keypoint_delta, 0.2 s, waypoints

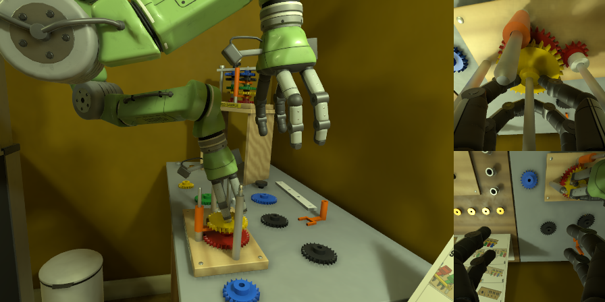R 98 46 412, 17 99 4, -25 0 97, 100, tips 18 -58 146, 18 58 146, -18 58 146, -18 -58 146. L 31 247 557, 34 94 3, -9 0 100, 21, tips 19 18 147, 18 -19 146, -18 -8 143, -18 7 143. Base. Camera 335, 1 20 98, 100 -5 0

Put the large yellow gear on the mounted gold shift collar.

R500500500501500495499500504t500500500i500500501m500500501r500500501 L501500501499499495499499504t500501500i500499500m500500500r500500500 B500500500
